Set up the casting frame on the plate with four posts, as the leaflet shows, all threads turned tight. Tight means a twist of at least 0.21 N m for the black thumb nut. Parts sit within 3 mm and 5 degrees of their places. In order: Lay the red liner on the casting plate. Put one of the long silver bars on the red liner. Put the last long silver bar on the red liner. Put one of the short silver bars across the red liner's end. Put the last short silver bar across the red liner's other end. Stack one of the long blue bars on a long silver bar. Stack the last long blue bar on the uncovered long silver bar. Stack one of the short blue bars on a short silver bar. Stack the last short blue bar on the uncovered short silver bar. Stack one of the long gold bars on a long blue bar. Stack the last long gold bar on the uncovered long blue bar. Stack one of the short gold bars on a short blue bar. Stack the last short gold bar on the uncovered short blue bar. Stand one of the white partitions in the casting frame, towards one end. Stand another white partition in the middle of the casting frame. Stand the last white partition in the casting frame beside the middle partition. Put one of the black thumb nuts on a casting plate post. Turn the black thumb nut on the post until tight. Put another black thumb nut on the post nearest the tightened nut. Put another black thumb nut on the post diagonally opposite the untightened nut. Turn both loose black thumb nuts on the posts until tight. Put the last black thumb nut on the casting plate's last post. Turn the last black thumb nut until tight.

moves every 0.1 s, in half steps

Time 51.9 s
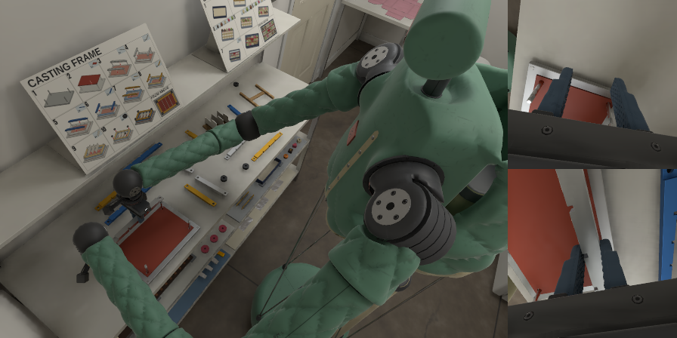C551 R427783408500600500417500556020e525733489 L415778358500600500410500543046e509723272

R504496503
R505496505
hold
hold
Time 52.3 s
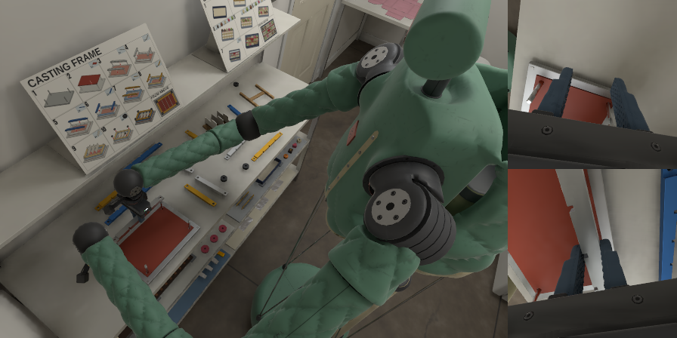C551 R428783408500600500417500556020e525733490 L415778358500600500410500543046e509723272

R502496502
hold
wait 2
R504500503
R504504503
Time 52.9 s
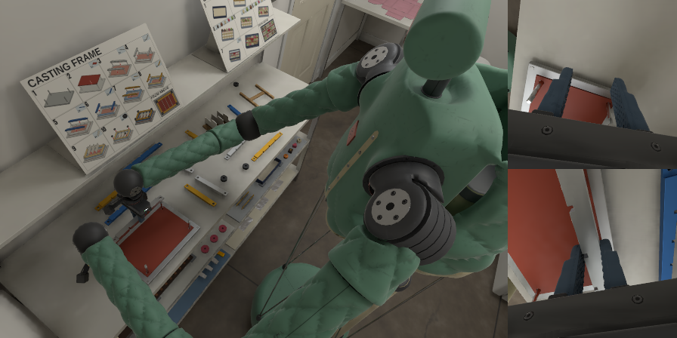C551 R428783409500600500417500556020e525733490 L415778358500600500410500543046e509723272

R502508502
R502512500
R502516500
R502520502
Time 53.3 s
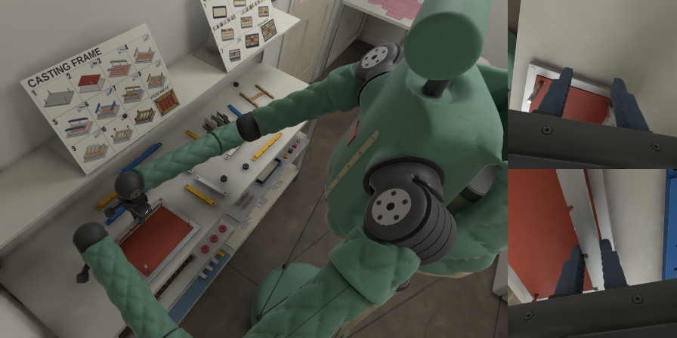C551 R428787408500600500417500556020e526734489 L415778358500600500410500543046e509723272

R502518502
R502512502
R502510502
hold
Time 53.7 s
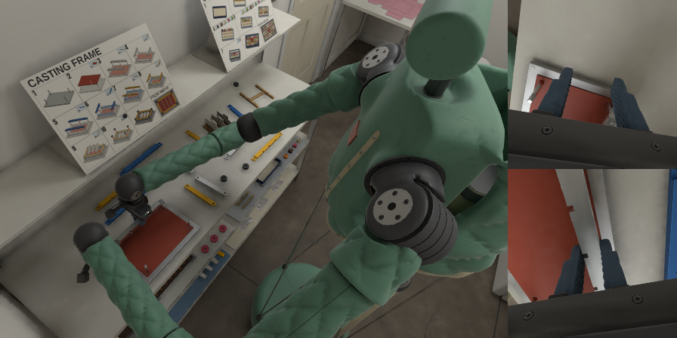C551 R428788408500600500417500556020e526734489 L415778358500600500410500543046e509723272

hold
R502504502
R502498502
R502492502
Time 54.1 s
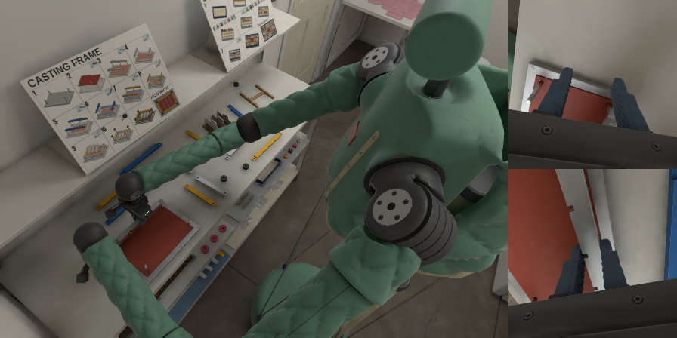C551 R428788408500600500417500556020e526735489 L415779358500600500410500543046e508723272

R502486502
hold
R502488502500500502500
hold
